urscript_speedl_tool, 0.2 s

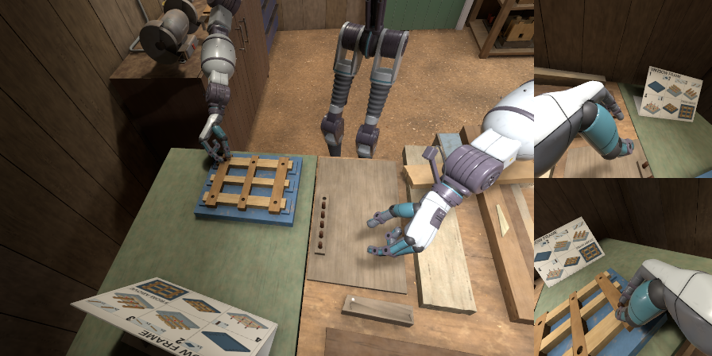R -283 819 744, 46 61 -65, -85 10 -52, 1, tips 22 43 154, 24 74 155, 9 56 78. L 172 671 307, -72 67 15, 19 -2 98, 28, tips 22 -24 153, 22 -92 155, 9 -55 93. Camera 892, -11 79 60, 99 13 0

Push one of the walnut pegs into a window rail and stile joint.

speedl(in_tool([0.000, 0.000, 0.000, 0.00, 0.00, 0.00]), a=5) # right
rq_move(251) # right
set_thumb([-0.002, -0.006, 0.002]) # right
set_index([-0.001, 0.005, 0.002]) # right
set_middle([0.000, 0.000, 0.000]) # right
speedl(in_tool([0.000, 0.000, 0.000, 0.00, 0.00, 0.00]), a=5) # left
rq_move(194) # left
set_thumb([0.000, 0.000, 0.000]) # left
set_index([0.000, 0.000, 0.000]) # left
set_middle([0.000, 0.000, 0.000]) # left
